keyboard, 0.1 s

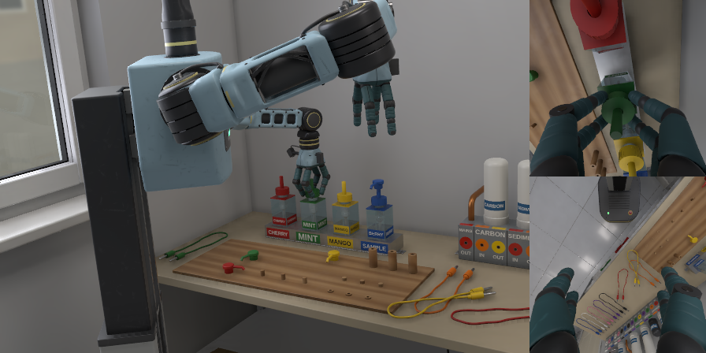R 195 225 1285, 0 100 0, -8 0 100, 112, tips 19 -66 131, 19 66 131, -19 66 131, -19 -66 131. L 99 527 1925, -1 100 0, 74 1 67, 26, tips 19 21 130, 19 -21 131, -19 -20 130, -19 20 130. Base. Camera 1482, -2 24 97, 100 8 0

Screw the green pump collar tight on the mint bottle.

L> w1 z7 thumb 0 1 0 middle 0 -2 0 ring 0 1 0
